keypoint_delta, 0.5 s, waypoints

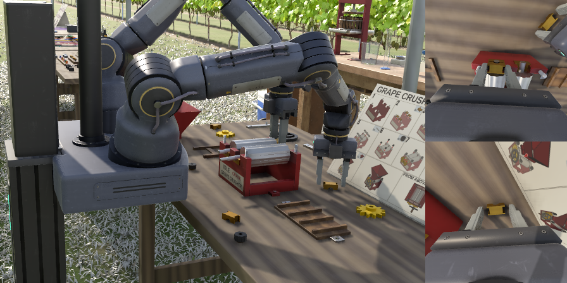R 342 496 1405, 0 100 0, 99 0 -13, 54. L 200 403 1488, 0 100 0, 39 0 -92, 37. Base. Camera 519, 1 27 96, 100 -4 0

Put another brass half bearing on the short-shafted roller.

R501500500525500496473500504 L499500499507500488496499515 B500500500
